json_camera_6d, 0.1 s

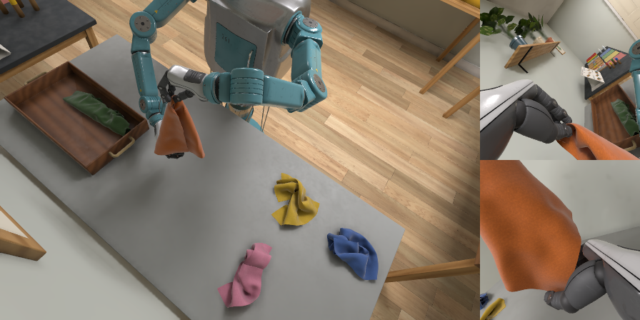R -215 -39 973, 85 51 16, -39 79 -47, 21, tips 16 27 124, 21 62 125, 4 63 125. L -169 -160 649, -55 26 80, 78 51 36, 0, tips 14 -37 125, 22 -50 126, 4 -50 125. Base. Camera 1792, 12 -47 -87
{"right": {"position": [-0.215, -0.039, 0.973], "rotation": [0.365, -0.341, -0.866, -0.387, 0.790, -0.475], "gripper": 0.021, "thumb": [0.016, 0.027, 0.124], "index": [0.021, 0.062, 0.125], "middle": [0.004, 0.063, 0.125]}, "left": {"position": [-0.169, -0.160, 0.649], "rotation": [0.312, -0.817, 0.485, 0.777, 0.513, 0.364], "gripper": 0.000, "thumb": [0.014, -0.037, 0.125], "index": [0.022, -0.050, 0.126], "middle": [0.004, -0.050, 0.125]}, "base": [0.000, 0.000, 0.000]}

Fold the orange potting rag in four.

{"right": {"position": [-0.215, -0.039, 0.973], "rotation": [0.365, -0.341, -0.866, -0.387, 0.790, -0.475], "gripper": 0.013, "thumb": [0.016, 0.030, 0.124], "index": [0.021, 0.057, 0.125], "middle": [0.004, 0.058, 0.125]}, "left": {"position": [-0.169, -0.160, 0.649], "rotation": [0.313, -0.817, 0.485, 0.777, 0.513, 0.364], "gripper": 0.000, "thumb": [0.016, -0.054, 0.119], "index": [0.020, -0.039, 0.121], "middle": [0.004, -0.046, 0.124]}, "base": [0.000, 0.000, 0.000]}
